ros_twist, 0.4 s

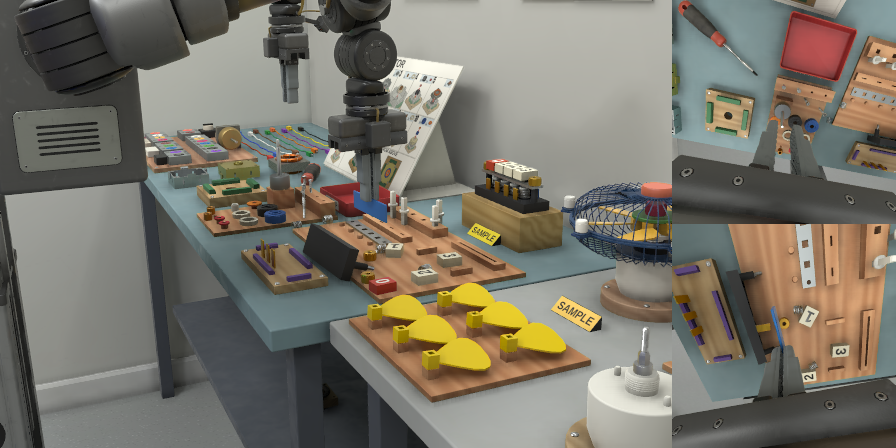R 468 -46 971, 1 0 -100, 99 12 1, 2. L 450 350 1074, 0 0 -100, 8 -100 0, 17. Base. Camera 68 -1175 1274, 28 92 -28, 95 -30 -3

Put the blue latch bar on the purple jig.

right_twist: {linear: {x: -0.210, y: 0.062, z: -0.015}, angular: {x: 0.02, y: 0.01, z: -0.07}}
right_gripper: {position: 0.000}
left_twist: {linear: {x: 0.000, y: 0.000, z: 0.000}, angular: {x: 0.00, y: 0.00, z: 0.00}}
left_gripper: {position: 0.017}
cmd_vel: {linear: {x: 0.000, y: 0.000}, angular: {z: 0.000}}
